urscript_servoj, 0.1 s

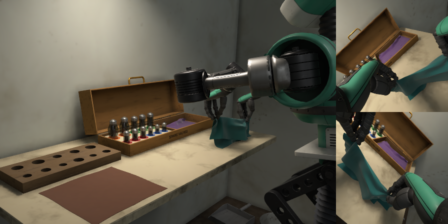R joints -30 113 19 129 55 -37 61, 457 -246 869, -1 1 -100, 97 23 -1, 0, tips 16 33 124, 22 48 125, 3 48 126, -12 47 122, -28 49 110. L joints 86 24 -85 111 43 -85 81, 475 -52 906, -1 -6 -100, -99 12 0, 0, tips 16 -45 122, 27 -52 126, 4 -52 125, -12 -47 122, -27 -49 109. Torso joints 224. Base. Camera -275 1064 1209, 66 -72 -21, -73 -68 2
servoj([-0.5239, 1.9646, 0.3278, 2.2434, 0.9672, -0.6381, 1.0586]) # right
rq_move(255) # right
set_thumb([0.016, 0.033, 0.124]) # right
set_index([0.022, 0.048, 0.125]) # right
set_middle([0.003, 0.048, 0.126]) # right
set_ring([-0.012, 0.047, 0.122]) # right
set_little([-0.028, 0.049, 0.110]) # right
servoj([1.4968, 0.4140, -1.4776, 1.9393, 0.7561, -1.4748, 1.4111]) # left
rq_move(255) # left
set_thumb([0.016, -0.045, 0.122]) # left
set_index([0.027, -0.052, 0.126]) # left
set_middle([0.004, -0.052, 0.125]) # left
set_ring([-0.012, -0.047, 0.122]) # left
set_little([-0.027, -0.049, 0.109]) # left
set_torso([0.224])
set_base([0.000, 0.000, 0.0000])

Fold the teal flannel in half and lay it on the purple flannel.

servoj([-0.5841, 2.0034, 0.3625, 2.2023, 0.9503, -0.6072, 1.0891]) # right
set_thumb([0.016, 0.050, 0.118]) # right
set_index([0.020, 0.038, 0.121]) # right
set_middle([0.005, 0.042, 0.123]) # right
set_ring([-0.012, 0.047, 0.121]) # right
set_little([-0.027, 0.049, 0.110]) # right
servoj([1.5047, 0.4106, -1.5013, 1.8890, 0.7543, -1.4253, 1.3955]) # left
set_thumb([0.018, -0.064, 0.112]) # left
set_index([0.020, -0.038, 0.119]) # left
set_middle([0.005, -0.045, 0.122]) # left
set_torso([0.223])
set_base([0.000, 0.000, -0.0001])
